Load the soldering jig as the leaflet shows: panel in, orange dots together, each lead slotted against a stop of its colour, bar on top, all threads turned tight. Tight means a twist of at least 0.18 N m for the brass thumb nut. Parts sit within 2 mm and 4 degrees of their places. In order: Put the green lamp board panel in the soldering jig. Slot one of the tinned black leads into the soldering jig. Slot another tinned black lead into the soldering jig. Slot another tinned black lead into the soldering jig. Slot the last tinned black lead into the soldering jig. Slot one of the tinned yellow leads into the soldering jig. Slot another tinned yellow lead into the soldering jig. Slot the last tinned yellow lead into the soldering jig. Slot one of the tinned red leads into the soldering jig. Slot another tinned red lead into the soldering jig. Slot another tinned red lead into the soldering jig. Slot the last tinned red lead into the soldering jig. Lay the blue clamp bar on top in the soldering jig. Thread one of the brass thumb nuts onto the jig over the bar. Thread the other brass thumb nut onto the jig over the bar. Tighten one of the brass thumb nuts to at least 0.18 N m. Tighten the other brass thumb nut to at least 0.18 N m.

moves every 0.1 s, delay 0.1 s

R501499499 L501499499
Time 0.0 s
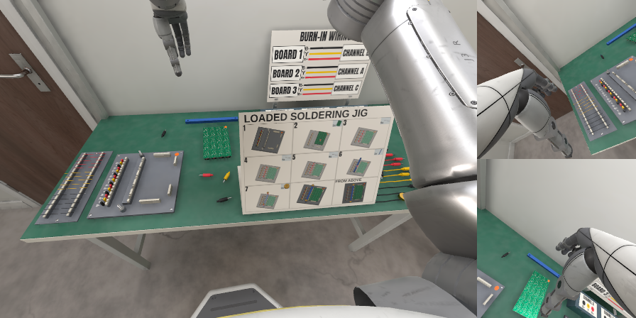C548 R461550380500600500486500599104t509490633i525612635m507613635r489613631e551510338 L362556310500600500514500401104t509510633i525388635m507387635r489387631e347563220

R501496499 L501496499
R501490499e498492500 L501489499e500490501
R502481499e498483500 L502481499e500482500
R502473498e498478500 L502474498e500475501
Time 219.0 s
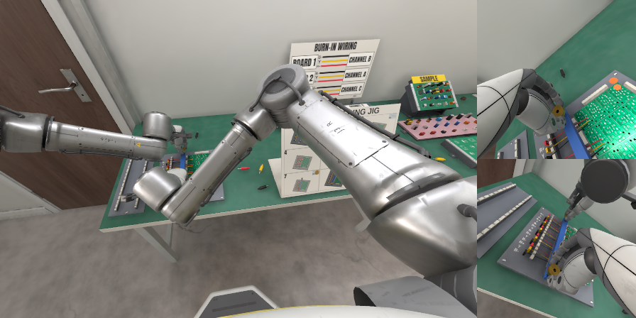C549 R451640334499600499516501599019t516532634i526568635m507567635r489545562e522558338 L442640388499600499485499401018t516467634i525432635m507432635r489456563e383546308

R501498499501542499500t500501500e472510486 L501498499500542499500
R501499499501521499500t500500499i500502500m500501500 L500497501501520499500t500502500
Rt500499500m500501500 Li500499500m500499500
Rt500498500i500503500m500503500 L500498499t500502500i500497500m500498500
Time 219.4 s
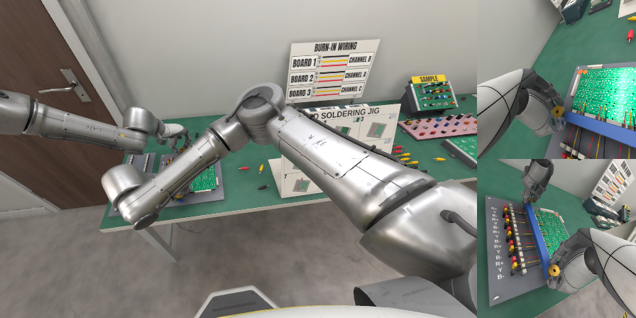C549 R451640334500600500560500580022t515531635i526569635m507569635r489545563e516561335 L442640388499600500440500420022t515469634i526432635m507430635r489457565e387537310

Rt500498500m500503500
R501499499m500503500r500499502 Li500498500m500498500r500500501
R501499499500492500500r500499505 L502500499499492500500i500498500m500498500r500500503
R501499500500470500500i500501500r500499506 L502500498499470500500r500500504e484530491
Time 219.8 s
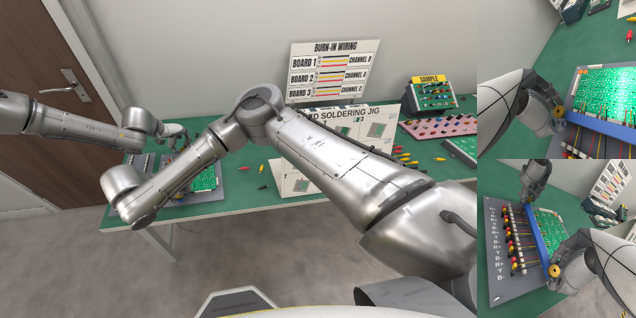C549 R451640334500600500560500580027t515529634i526572635m507572635r489545564e515561335 L442640388500600500440500420026t515471634i526429635m507428635r489457566e387537310

R501498500500450500500r500500505e526477514 L500499498500449500500t500501500r500500504e485541491
R501498499500439500500r500500503 L500497500501438500500
R502498499499437501500e541473517 L501497501501437500500r500500502e520524516
R503499499499437501500 L502499500501437501500
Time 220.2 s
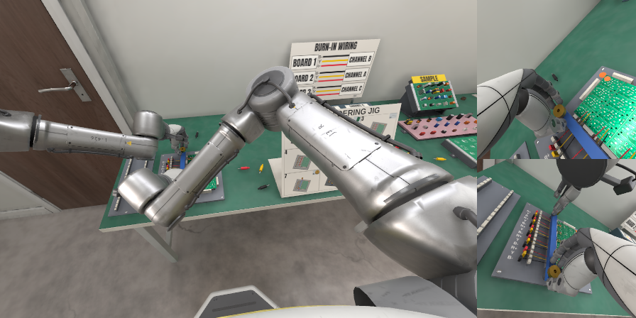C549 R451639334501600501494499600028t515528634i526573635m507573635r489544571e528550341 L442639388501600499507499400028t515472634i526427635m507427635r489457570e386550310

R502499499499436501500e546478512 L502499499500437501500e543516528
R501500499499436501500 L502500498500436501500e548515527
R501498499499436501500t500503500i500499500m500498500 L501498499500437502500t500499500i500502500m500502500
R502498499499437501500t501505500i500496500m500495500 L501499498499437502500t501496501i500505500m500505500e555519523
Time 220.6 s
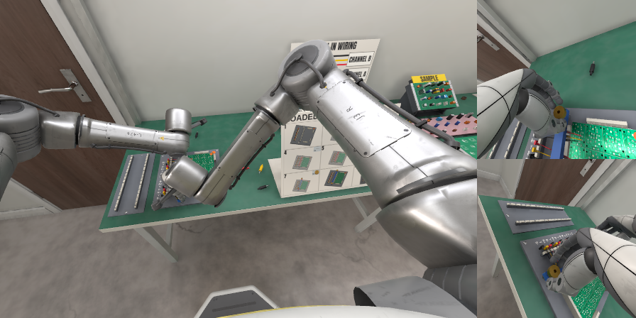C549 R450640334501600500426500567028t515528634i526573635m507573635r489544571e540543344 L442640388502600500575499434028t515472634i526427635m507427635r489457571e397555317

R502498500499437501500t501505500 L502499498499436501500i500505500
R501498500499437501500t500499500i500496500m500495500 L502499498499436501500t500501500i500505500m500505500
R500498500499451501500t500499500i500496500m499500500 L501500498499452501500t500497499i500501500m500501500e546509512
R499498500499496500500t500505499i499500500m500499499 L500500498499496501500t501493498i499502499m500502499r500499498e513490505
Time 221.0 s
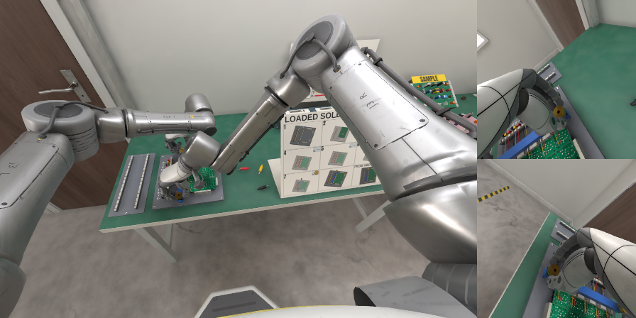C549 R450640334500600501401501484021t515531635i526569635m507569635r489544571e540533343 L441640388501600501598499517021t515470635i526432636m507432636r489457571e416563324

R500499499499538500500t501510497i499499499m500497498r500500498e523520507 L500497499500538501500t501488497i499504498m500504498r500500497
R502498498500560500500t501514496i499497498m500495498r500500497 L500497497500559501500t500491498m500504498r500500497
R501498498500563501500t501512497r500500497e514536506 L501498497501563501500t500490497r500500497
R499498498500564500500t501510498i500495499r500500497 L500498498500564500500t500491498r500500497
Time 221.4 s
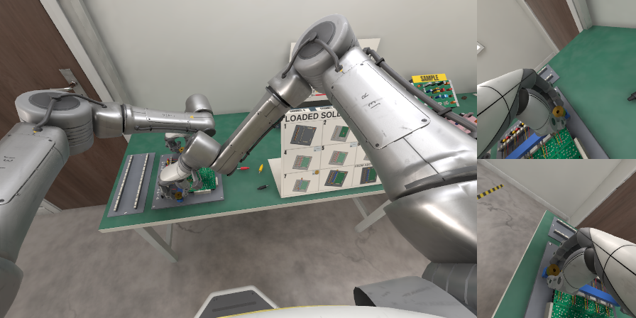C549 R450640334501600500401501513019t516533634i525569635m507567634r489544569e544536344 L441640388500600500599500488019t516468634i525433635m507432635r489457569e411557323

R499498498501564500500t500509498r500500497e473526497 L499498499500564499500t500491498i499506499m500505498r500500497
R499498498501564500500t500511497r500500497e458522494 L499498499500563499500t500491498m500506498r500499497
R499499499501564500500t501511497i499496499r500501497 L499498498501563499500t500490498i499505499r500499497
R499498499501564499500t501512497i499496499m500496499r500501497e453525486 L500498498501564499500t500490497m500505498r500499497e463490476
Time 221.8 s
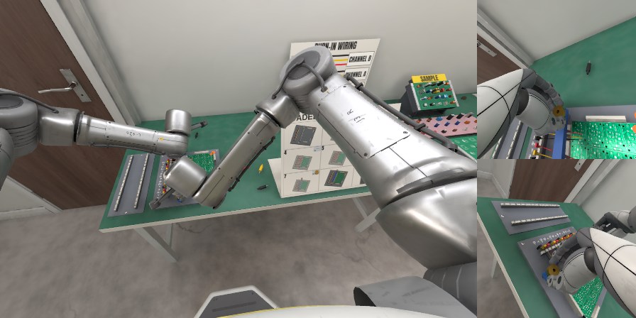C549 R451640334500600499448501585018t516533634i526568635m507567634r489544565e537548343 L442640388500600499553500415018t516468634i525433635m507433635r489456565e393551315

R500498499502563499500t500508498i499498499m500497499r500500499e454525483 L500499499500564499500t500494499i500503499m500503499r500500499
R500498499502562499500t500502500i500499500m500499500r500499501 L500499499500563499500t500499500i500501500m500501500r500500501
R500498499501550499500t500500499i500501500m500501500r500499502e468523484 L500499499501550499500t500501500i500501500m500501500
R501499499500509499500t500500499 L501499500501508499500t500502500i499500500m500500499e500498500
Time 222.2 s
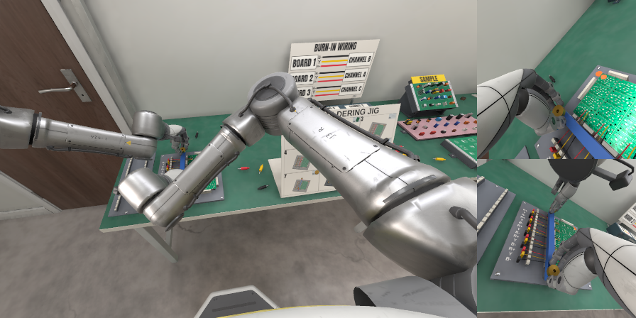C549 R451640334499600500532501595019t515532634i525568635m507567635r489544563e521558338 L442640388499600499468499405019t516467634i526432636m507431636r489455563e383544309

R501499499501465499500t500499500i500502500m500501500 L501498500500464499500i500500499e497524499
R502498499501442500500m500501499e533474516 L501498499500441500500t500501500i500499500m500499500
R502498499500437500500t500498500i500503500m500503499 L501498499501436500500t500503500i500497500m500497500
R502498500500436500500i500502500e546475515 L501498500501436500500m500497500e532518523
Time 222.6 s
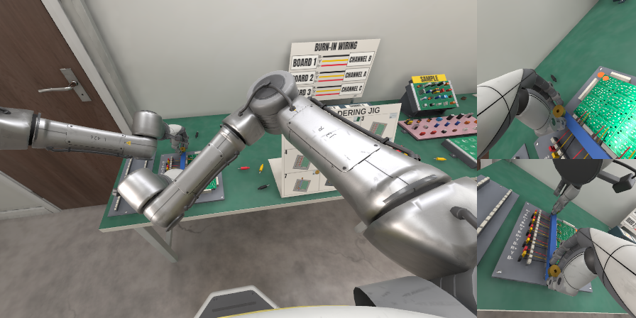C549 R451639334500600500497500600023t515530634i526570635m507570634r489544565e529551341 L442639388500600499504499400023t515469634i526430636m507430635r489455564e385548310

R502499499500436501500m500502500r500500501e547478512 L501499500500436501500t500502500
R501499499499437501500t500499500i500501500m500501501r500500504 L501498500500436502500i500498500r500501502
R501499499499437501500t500502500i500500501r500500506e534480505 L502498499500436502500t500497500i500503500m500502500r500501508
R501499500499437501500t501505500i500497500m500497501r500500505 L501499499500436501500t501495500i500506500m500505500
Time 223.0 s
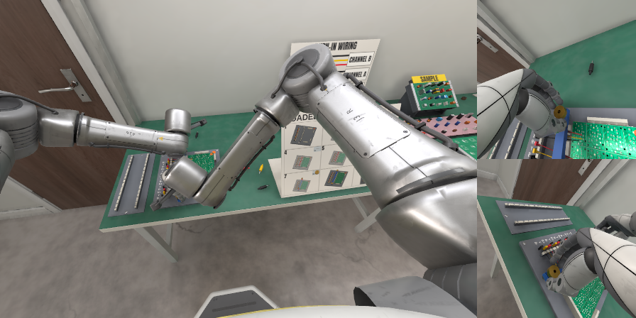C549 R450640334501600501427500568027t515529634i525572635m507572634r489543566e541545344 L442640388502600500573499432028t515472634i526428636m507427635r489456564e397553317

R501498499499437501500i500496500m500496500 L501498499499437501500t501495500e554520519
R500498500499437501500t500499500i500495500m500495500 L501499498499437501500t500500499i500504500m500505500
R500497501499448501500t500501500i500501500m500499500 L501498498499447501500t500496499i500502499m500500499
R500498501499491500500t500506498i500499499m500499499r500500499 L500500498499490501500t501492498i499504498m500502498r500500497e514504503
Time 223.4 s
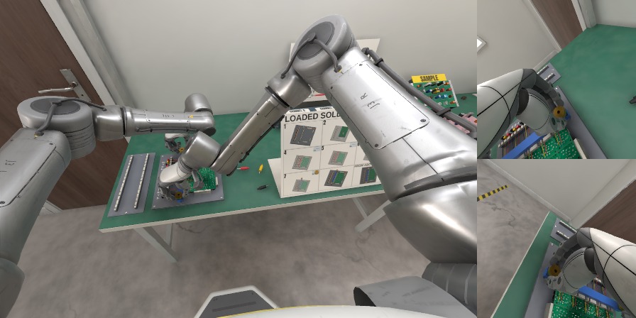C549 R450640334500600501401500486021t515531634i526568635m507569635r489543571e541533343 L441640388501600501599499514021t515469634i526433636m507432635r489456571e415561324

R500499499499535500500t501511497i499497498m500497498r500500497 L501499498500535501500t501488497i499505498m500503498
R501498497499559500500t501511497i499496499e531535510 L501497498501559501500t501489497i499504499r500500497
R501498498500564500500t501511497m500497499r500500497 L500498498500563501500t501489498r500500497
R499498498501564501500t500509498i499495499r500500497e494534502 L499498498500563500500t500491498i499505499m500504499r500500497e455481483
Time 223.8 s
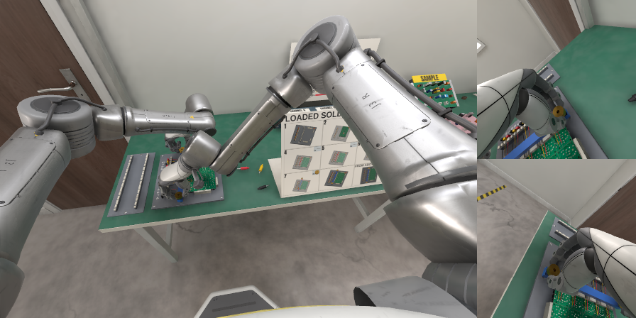C549 R450640334501600500401501510019t516533633i525569635m507568634r489543569e545537344 L442640388500600500599500490018t516467634i526433635m507432634r489456569e411559323

R499498499501564501500t500508498r500500497 L499499498500563500500t500491498i499506498r500500497
R498498499501564500500t500508498m500495498r500500497e461524493 L499498498501564499500t500491497r500499497e453485475
R499499499501564499500t500509498r500501497e453522489 L499499499501564499500t500491497r500499497
R499499499501564499500t500510498m500496499r500501497e452522486 L499498499500564499500t500491497r500499497
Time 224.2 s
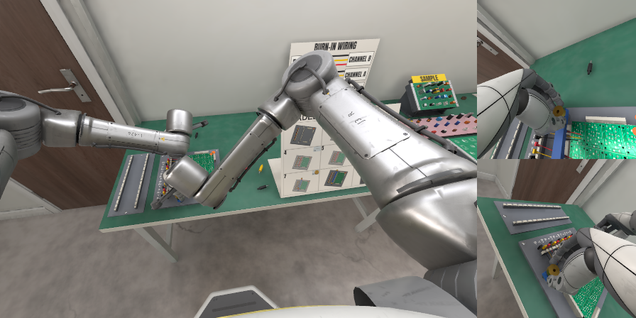C549 R450640334500600499445501584019t516533634i525568635m507567634r489544565e539549344 L442640388499600500555500416018t516467634i526433635m507432635r489456565e393552315

R500498499501564499500t500508498i500497499m500498499 L500498499500563500500t500494499i499504499m500503499
R500498499501563499500t500502499i500499500m500499500r500499501e459529482 L500499499500562499500t500498500i500501500m500501500r500500501e491475493
R500498499501554499500t500500499i500501500m500501500r500499502e464514483 L500499499500554499500t500501500i500499500m500499500
R501498499502513499500i500501500e484489494 L500498499501512499500
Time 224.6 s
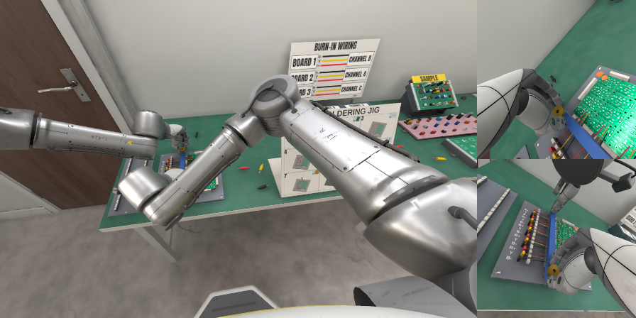C549 R451640334499600499531501595019t515532634i525568635m507567634r489544562e522559338 L442640388499600499470499405019t516467634i526433635m507431635r489455562e383544308

R501498499501468499500t500499500i500502500m500501499 L501498500501467499500t500501500m500499500e492525496
R501499499501443500500e532481515 L500498499501442499500t500501500i500499500m500499500
R502498499500438500500t500498500i500502500m500502500 L501497501501437500500t500503500i500498500m500498500
R503499499500437501500e547480516 L502499500500436500500t500502500e531519522
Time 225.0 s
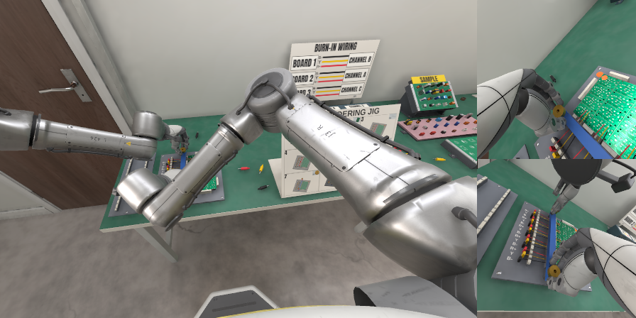C549 R451640334501600500509500600023t515530634i525570635m507570634r489544564e524554339 L442640388500600499491499400023t515469634i526430636m507429635r489455563e383547309

R501499500499436501500t500499500i500501500m500502500r500500501 L501499500500436501500
R501499499499437501500i500501500m500502500r500500504e544480510 L501499500500436502500i500498500r500501503e547517527
R501499499499437501500t500500501i500500501m500500501r500500507 L501498499500436502500i500502500m500502500r500501508e552517526
R501499499499437501500t501504500i500496500m500497501 L502498499500436501500t500499501i500505500m500505500r500501507
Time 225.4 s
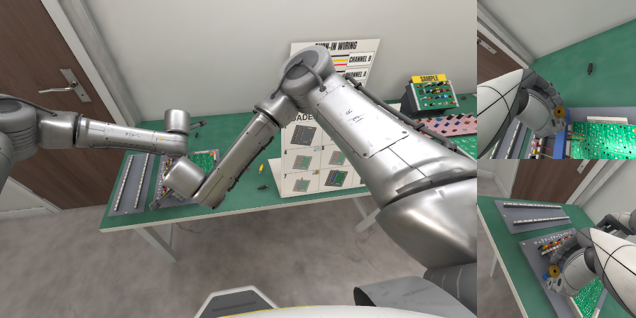C549 R450640334501600500428501570026t515529634i525571635m507572634r489543566e540545344 L442640388501600500572499430026t515471634i526429636m507428635r489456564e396554317

R501498500499437501500t501504500 L501498499500437501500t500501500m500505500e554520520
R500498501499437501500t501505500i500495500m500495500 L501499498499437501500t500499500i500501500m500501500
R500497501499445501500t499500500i501500500m500499500 L501498498499444501500t501494499i499502499m500502499r500500499
R500497500499487501500t500504499i500498499m500498499r500500499 L501499498499486501500t501489498i499505498m500504498r500500497
